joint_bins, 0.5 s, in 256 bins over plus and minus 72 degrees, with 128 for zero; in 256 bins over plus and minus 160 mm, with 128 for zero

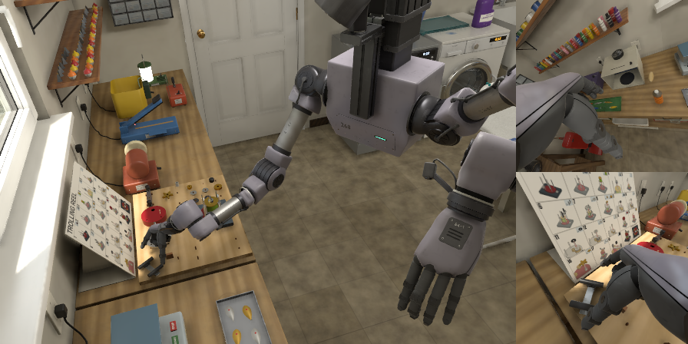R joints 30 7 56 -33 -64 111, 646 -442 82, 50 1 -87, -6 -100 -4, 70, tips 15 -12 123, 26 104 125, 5 43 74, -11 40 66, -27 38 60. L joints -23 142 75 -27 43 166, 592 425 556, 0 0 -100, -100 0 0, 96, tips 15 12 123, 26 -105 124, 5 -106 125, -16 -106 122, -40 -102 103. Torso joints 675. Base. Camera 1079 560 1127, -56 -58 -59, -68 73 -7

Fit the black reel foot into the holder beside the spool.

129 128 118 125 135 133 147 128 137 129 127 119 129 128 128 128 128 128 128 128 128 128 128 128 128 128 128 128 255 128 128 128 128 128 128 128 128 128 128 128 128 128 128 128 128 128 128 128
